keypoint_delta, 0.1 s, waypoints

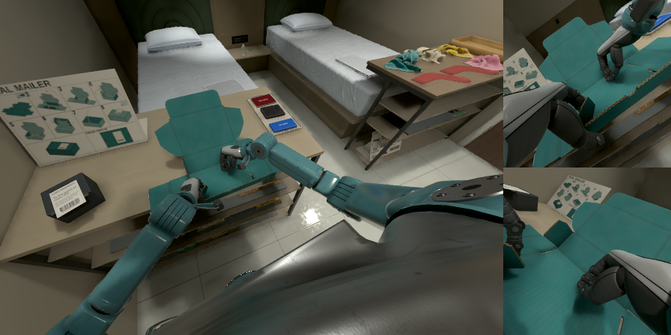R -106 546 404, -32 93 -16, -69 -12 71, 0, tips 15 43 122, 23 51 126, 4 45 120. L -161 515 256, 14 98 14, 39 8 -92, 56, tips 15 -13 125, 21 -87 126, 4 -80 125. Base. Head -27 53. Camera 562, 0 80 60, 100 0 0

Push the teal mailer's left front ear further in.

R503513499505500493499500499t500498500i500499500m499506505 L495494501501500495499500505t500500500i500500500m500501500 B500500500
